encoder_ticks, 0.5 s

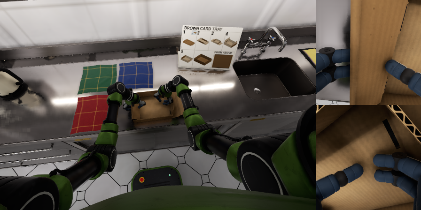R joints -1 19 66 46 -73 113, 587 -112 6, -10 16 -98, -47 -88 -9, 13, tips 0 -15 130, 12 15 131, -12 14 130. L joints -9 16 77 38 -86 99, 555 79 28, 0 3 -100, -1 -100 -3, 38, tips 0 30 129, 12 -25 129, -12 -25 129. Torso joints 785. Base. Camera 97 -8 873, 48 -7 -88, -15 -99 0
2034,2265,2800,2567,1219,3337,13,0,-15,130,12,15,131,-12,14,130,1940,2226,2923,2475,1065,3173,38,0,30,129,12,-25,129,-12,-25,129,785,0,0,2048

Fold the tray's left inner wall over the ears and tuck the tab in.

2037,2269,2782,2576,1223,3327,15,0,-15,130,12,20,136,-12,14,130,1900,2240,2906,2380,1068,3213,21,0,24,127,12,-19,128,-12,-20,128,785,0,0,2048
